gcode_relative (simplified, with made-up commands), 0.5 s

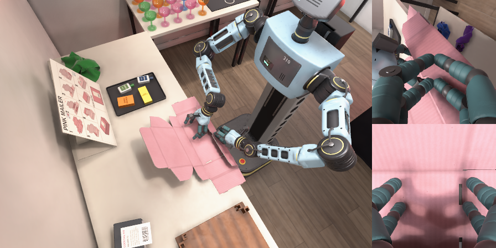R 506 -37 846, 47 -3 -88, -7 -100 0, 80, tips 19 -48 131, 19 48 131, -19 48 131, -19 -49 131. L 415 55 878, 15 -83 -53, -27 48 -83, 0, tips 19 7 130, 19 -6 131, -19 -7 130, -19 6 130. Base. Camera 836 417 1886, -26 -42 -87, -86 50 2

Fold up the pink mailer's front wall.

T1 G91 G1 X0.1 Y0.4 Z0.0
T1 M100 (middle) 0.0 -0.7 0.9
T2 G91 G1 X-42.1 Y4.3 Z3.8 A-11.6 B-26.9 C-0.8 S0.0
